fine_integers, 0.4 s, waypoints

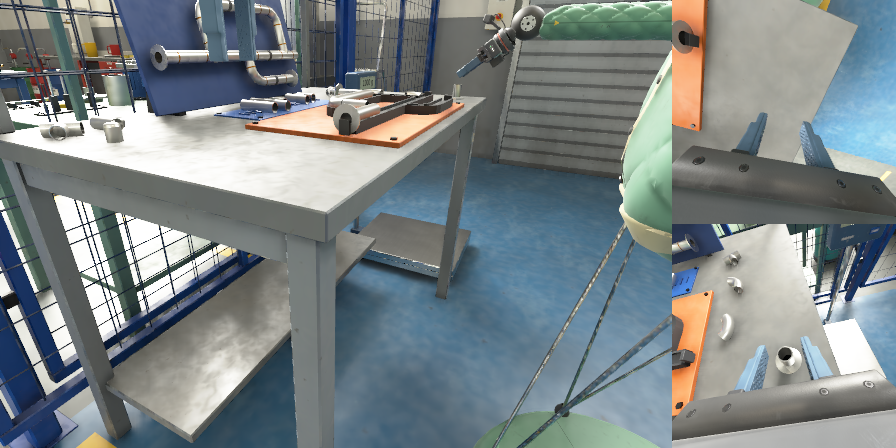R 639 -676 879, 76 13 -64, 17 -99 0, 46. L 583 254 941, 0 0 -100, -26 97 0, 46. Camera 182 568 943, 55 -72 -43, -79 -61 1
63927,-67647,87922,-27751,-2434,-12960,4620,58314,25373,94074,4134,-31115,4,4645

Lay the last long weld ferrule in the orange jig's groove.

63752,-67402,83015,-27770,-2419,-12949,4621,58258,25337,94114,4147,-31125,1,4645
